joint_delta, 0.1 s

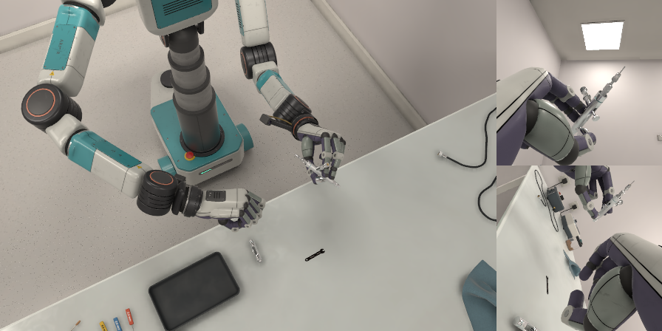R joints 78 42 -75 74 -53 31 97, 713 -112 994, 58 31 -75, 14 87 47, 3, tips 18 32 103, 18 63 104, 6 36 86, -9 31 78, -18 32 70. L joints 31 -6 -10 93 -42 -9 76, 710 51 1081, 89 -44 -12, -34 -46 -82, 21, tips 15 -29 122, 23 -65 122, 7 -66 123, -8 -29 64, -17 -31 56. Torso joints 369. Camera 1019 -266 1928, -42 20 -89, 45 89 -1

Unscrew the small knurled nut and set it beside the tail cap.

R489535502568534409601501t500499501i500501501m500501501r500500500l501500500 L500500500501500499500485t503476491i500509498m499512495r500500499l501500501
